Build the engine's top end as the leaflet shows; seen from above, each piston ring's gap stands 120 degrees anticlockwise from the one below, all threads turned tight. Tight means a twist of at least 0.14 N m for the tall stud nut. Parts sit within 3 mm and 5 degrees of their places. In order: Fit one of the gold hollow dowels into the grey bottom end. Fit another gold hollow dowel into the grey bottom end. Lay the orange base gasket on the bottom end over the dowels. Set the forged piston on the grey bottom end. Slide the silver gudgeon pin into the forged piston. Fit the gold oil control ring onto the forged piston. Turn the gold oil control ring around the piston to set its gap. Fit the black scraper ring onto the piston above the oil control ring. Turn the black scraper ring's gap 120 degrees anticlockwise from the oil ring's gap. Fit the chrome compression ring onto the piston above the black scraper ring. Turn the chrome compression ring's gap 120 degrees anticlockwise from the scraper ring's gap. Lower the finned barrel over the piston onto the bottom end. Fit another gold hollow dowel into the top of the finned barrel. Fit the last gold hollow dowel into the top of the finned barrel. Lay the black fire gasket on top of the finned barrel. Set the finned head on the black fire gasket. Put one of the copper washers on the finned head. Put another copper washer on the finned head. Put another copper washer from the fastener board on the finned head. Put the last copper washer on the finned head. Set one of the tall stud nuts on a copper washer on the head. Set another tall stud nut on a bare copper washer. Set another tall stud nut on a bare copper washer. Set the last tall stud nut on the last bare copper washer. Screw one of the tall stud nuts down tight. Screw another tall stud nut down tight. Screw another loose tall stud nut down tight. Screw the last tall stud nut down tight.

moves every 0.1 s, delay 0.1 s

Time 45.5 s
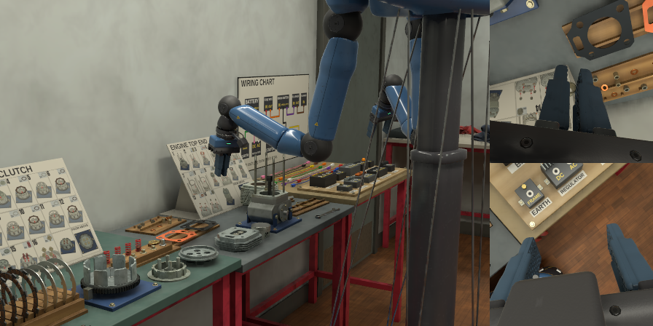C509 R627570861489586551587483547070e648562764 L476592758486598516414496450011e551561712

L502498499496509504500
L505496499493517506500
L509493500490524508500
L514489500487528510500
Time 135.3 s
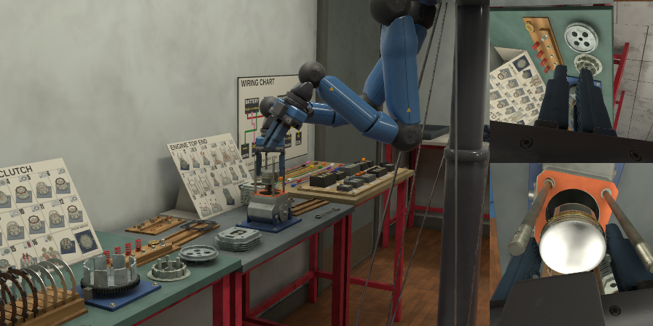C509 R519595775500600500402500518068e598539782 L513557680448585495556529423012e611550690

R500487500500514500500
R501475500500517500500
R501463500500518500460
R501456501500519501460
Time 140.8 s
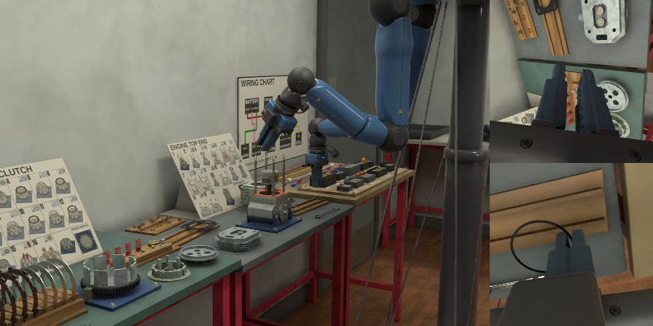C509 R566619846500600501560499580004e628549798 L510559694459581543548559435015e601551690

R484480457499502500500 L515503537531505483500
R483482456499502500500 L519504538529504480500
R483484455500503500500 L521505538527502478500
R484486457500503500500 L522507538526501476500
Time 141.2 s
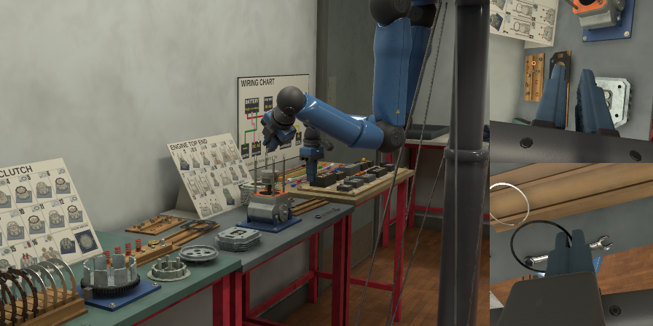C509 R559610827500600501562499578004e631550792 L517561710482560578563568462015e598551689

R485487462499502500500 L523507537524501474500
R489490471499502500500 L523508537521500472500
R493494481500502501500 L523509537519499471500
R496497491 L523511537518498469500
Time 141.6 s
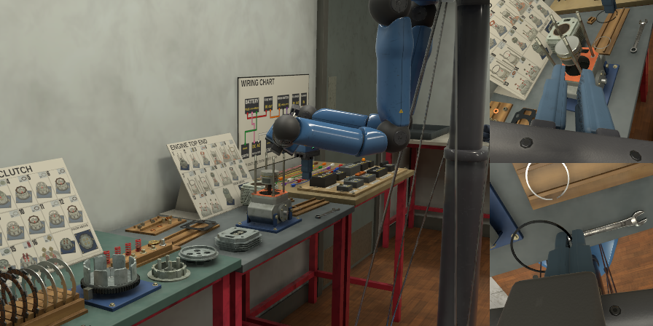C509 R553605812500600501565499576004e630550790 L526564727501532595587547484015e602550690

L523512537516498468500
R500500500499500500500 L522513537513498468500
L520515536511498467500
L519517536510497467500
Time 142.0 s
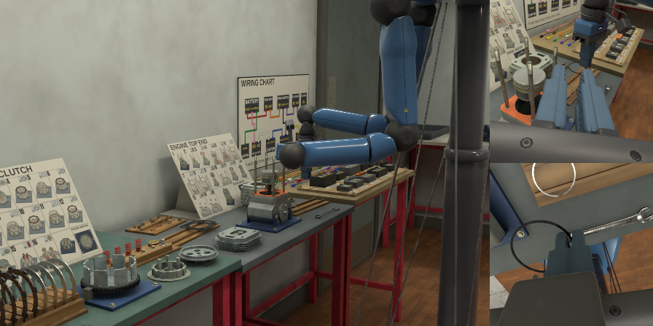C509 R553605811500600501566500575004e630550789 L536570743507506600600503492015e609550690

L518518536509497466500
L517520536507497466500
L515521536505496466500
L514523536504496465500
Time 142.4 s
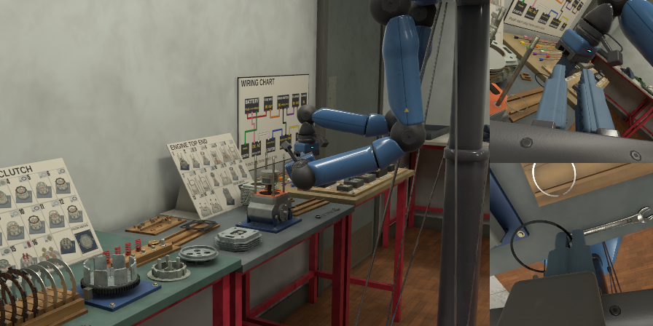C509 R553605811500600501566500576004e630550789 L543578760502490599588453494015e612549686

L513525537503496465500
L512527537501496466500
L510528536499496466500
L508528535499495467500
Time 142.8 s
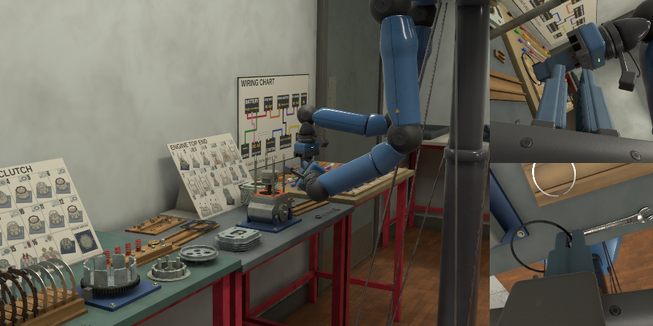C509 R553605811500600501566500576004e630550789 L548589776489487599552415495015e609550681

L508528533498495469500
L506524528497496475500
L504519521498497481500
L503514515498498487500
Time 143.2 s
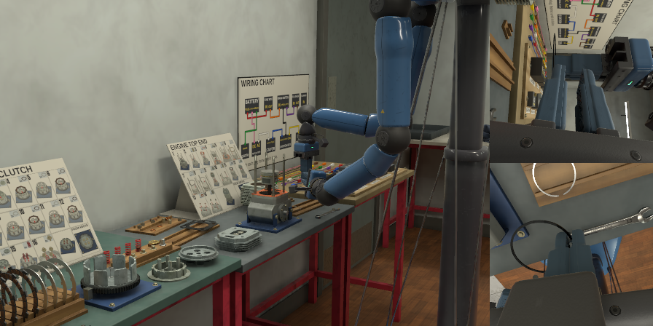C509 R553605811500600501566500576004e630550789 L550600789478496598512401499015e601550683

L502510511498499491500
L500505510499499495500
L498501511
L498500511
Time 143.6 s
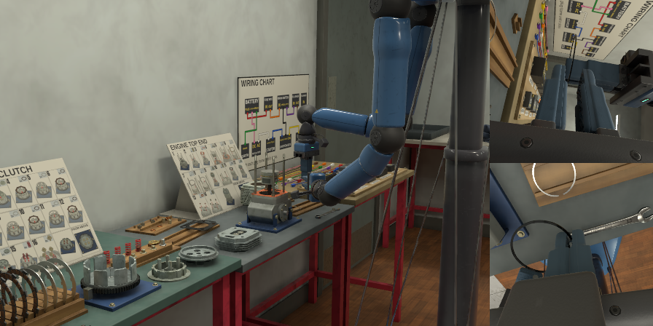C509 R553605811500600501566500576004e630550789 L551604794476500597500400500015e598551687

L498499510
L499499506
hold
hold
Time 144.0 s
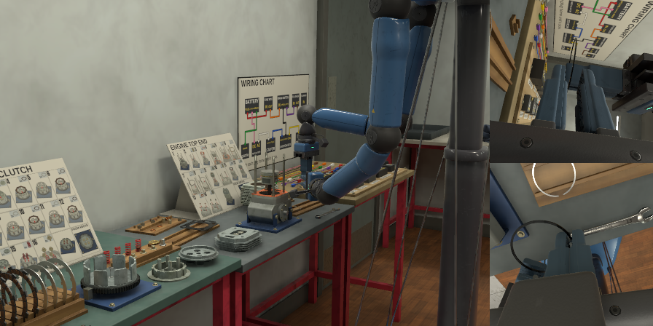C509 R553605811500600501566500576004e630550789 L550604798476500597500400500015e596551690

hold
L499500502
L499501504500500501485
hold
hold
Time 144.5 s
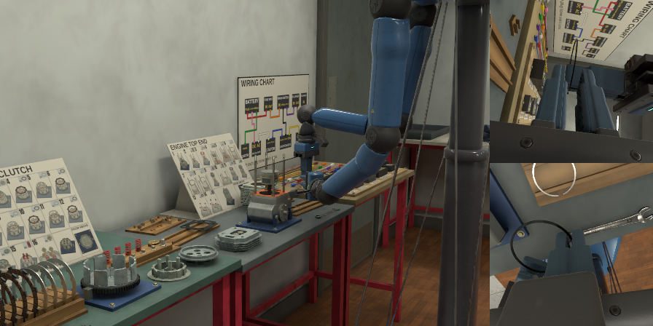C509 R553605811500600501566500576004e630550789 L550604798476500597501400500015e595551691

L500499500
hold
hold
hold
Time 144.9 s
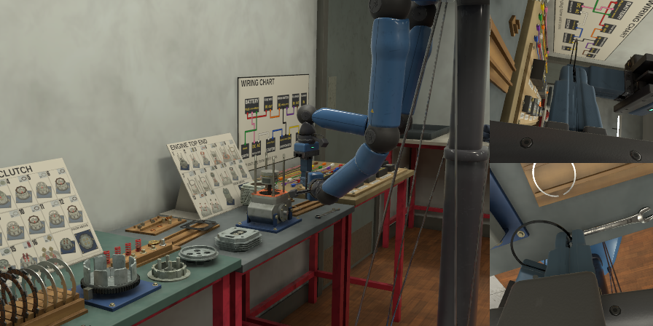C509 R553605811500600501566500576004e630550789 L550604799476500597501400500001e595551691

hold
R500499500500500500510
R500499500500500500509
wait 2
L500500500
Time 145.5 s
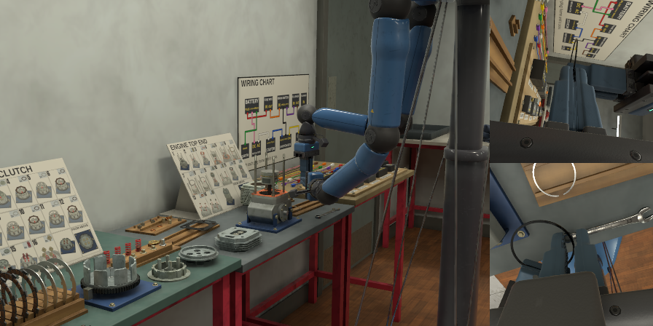C509 R553605811500600501566500576013e630550789 L550604799476500597501400500001e595551691

hold
R500496500
R500490500
R500486500
R501485500
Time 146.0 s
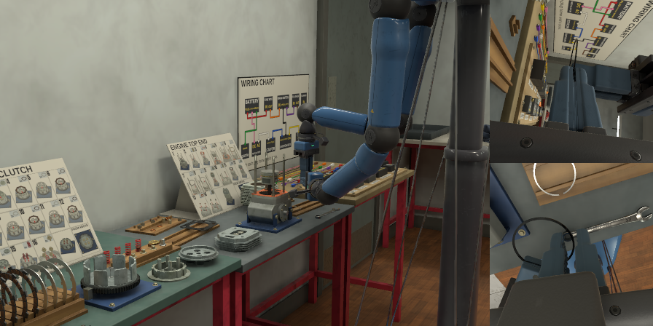C509 R553604811500600501566500576013e630550789 L550604799476500597501400500001e595551691

R501490500
R500496500
hold
hold
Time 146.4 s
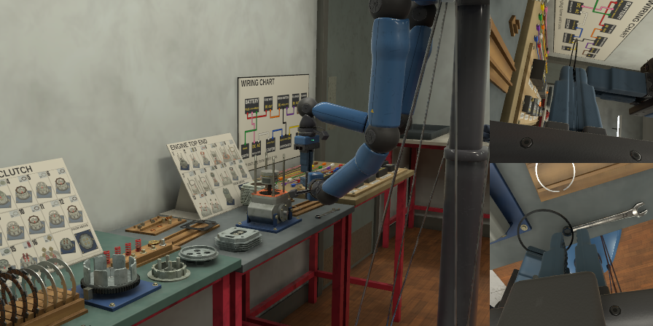C509 R553598811500600501566500576013e630550789 L550604799476500597501400500001e595551691

hold
L503501490500501502500
L505502479501503506500
L507499469502505512500
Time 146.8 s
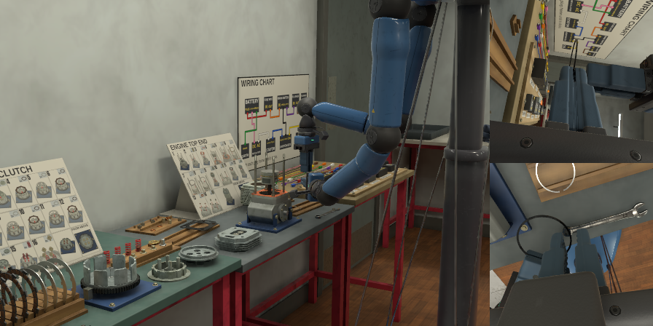C509 R553598811500600500566500576013e630550790 L550604796477499597503400500001e596551690

L509493464503507518500
L510488467504510524500
L510485473505511528500
L508483481505511530500
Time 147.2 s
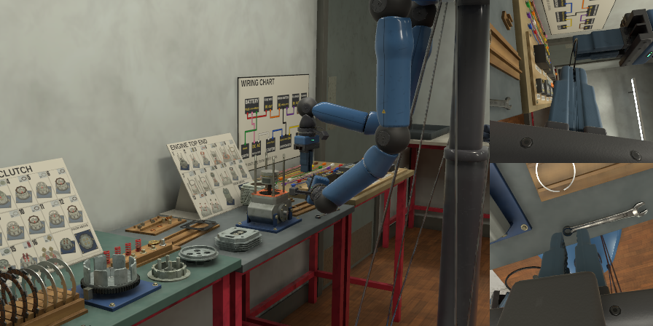C509 R553598811500600501566500576013e630550790 L554602783489491599528404495001e601550684

L507482486504511531500
L505482489504511530500
L504483491504511530500
L503484494503511531500
